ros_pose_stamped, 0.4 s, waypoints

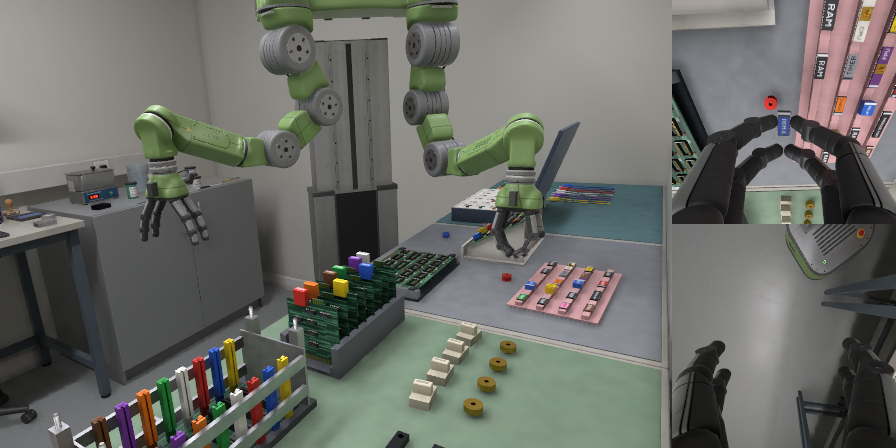R 228 -518 140, 0 0 -100, 57 82 0, 126, tips 18 -74 147, 18 74 147, -18 74 147, -18 -74 147. L 463 223 78, 10 -10 -99, 76 65 1, 12, tips 18 14 146, 18 -15 146, -18 -8 145, -18 8 145. Base. Camera 1348 -353 425, -95 19 -26, 21 98 -6
right_pose: {position: {x: 0.2281, y: -0.5185, z: 0.1405}, orientation: {x: -0.300, y: -0.954, z: 0.000, w: 0.002}}
right_gripper: {position: 0.1261}
right_thumb: {thumb_x: 0.0184, thumb_y: -0.0738, thumb_z: 0.1467}
right_index: {index_x: 0.0184, index_y: 0.0737, index_z: 0.1467}
right_middle: {middle_x: -0.0184, middle_y: 0.0737, middle_z: 0.1467}
right_ring: {ring_x: -0.0184, ring_y: -0.0737, ring_z: 0.1467}
left_pose: {position: {x: 0.4629, y: 0.2233, z: 0.0782}, orientation: {x: 0.420, y: 0.905, z: -0.025, w: 0.065}}
left_gripper: {position: 0.0122}
left_thumb: {thumb_x: 0.0185, thumb_y: 0.0136, thumb_z: 0.1462}
left_index: {index_x: 0.0184, index_y: -0.0146, index_z: 0.1463}
left_middle: {middle_x: -0.0184, middle_y: -0.0082, middle_z: 0.1446}
left_ring: {ring_x: -0.0184, ring_y: 0.0083, ring_z: 0.1446}
base: {forward: 0.0000, left: 0.0000, turn_left: 0.000}

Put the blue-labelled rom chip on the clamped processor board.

right_pose: {position: {x: 0.2278, y: -0.5187, z: 0.1404}, orientation: {x: -0.299, y: -0.954, z: 0.000, w: 0.002}}
right_middle: {middle_x: -0.0184, middle_y: 0.0736, middle_z: 0.1467}
left_pose: {position: {x: 0.3769, y: 0.1474, z: 0.0796}, orientation: {x: 0.403, y: 0.912, z: -0.027, w: 0.062}}
left_gripper: {position: 0.0000}
left_thumb: {thumb_x: 0.0184, thumb_y: 0.0094, thumb_z: 0.1451}
left_index: {index_x: 0.0184, index_y: -0.0076, index_z: 0.1442}
left_middle: {middle_x: -0.0184, middle_y: -0.0066, middle_z: 0.1445}
left_ring: {ring_x: -0.0184, ring_y: 0.0063, ring_z: 0.1446}
base: {forward: 0.0000, left: -0.0001, turn_left: 0.000}
